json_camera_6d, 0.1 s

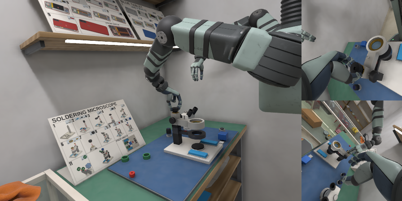R 274 -126 968, 11 98 17, -71 20 -67, 42, tips 13 12 104, 20 67 105, 6 67 105, -8 34 55. L 121 38 855, 11 98 18, -91 17 -38, 28, tips 16 -19 104, 20 -60 105, 4 -59 105, -9 -36 47. Base. Camera 420, -11 -98 -18
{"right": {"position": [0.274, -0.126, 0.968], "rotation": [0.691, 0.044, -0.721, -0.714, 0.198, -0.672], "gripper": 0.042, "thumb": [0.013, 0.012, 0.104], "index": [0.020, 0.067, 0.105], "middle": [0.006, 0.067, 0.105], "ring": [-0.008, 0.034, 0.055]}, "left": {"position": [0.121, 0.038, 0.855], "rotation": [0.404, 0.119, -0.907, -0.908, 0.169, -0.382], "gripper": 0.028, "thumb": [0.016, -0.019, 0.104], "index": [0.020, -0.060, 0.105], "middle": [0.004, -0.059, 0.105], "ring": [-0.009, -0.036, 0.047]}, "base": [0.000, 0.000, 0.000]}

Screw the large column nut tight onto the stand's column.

{"right": {"position": [0.274, -0.126, 0.968], "rotation": [0.691, 0.044, -0.721, -0.714, 0.199, -0.672], "gripper": 0.042, "thumb": [0.013, 0.012, 0.104], "index": [0.020, 0.067, 0.105], "middle": [0.006, 0.067, 0.105], "ring": [-0.008, 0.034, 0.055]}, "left": {"position": [0.121, 0.037, 0.855], "rotation": [0.402, 0.119, -0.908, -0.909, 0.169, -0.380], "gripper": 0.013, "thumb": [0.012, -0.028, 0.102], "index": [0.020, -0.054, 0.105], "middle": [0.004, -0.055, 0.104], "ring": [-0.009, -0.036, 0.047]}, "base": [0.000, 0.000, 0.000]}
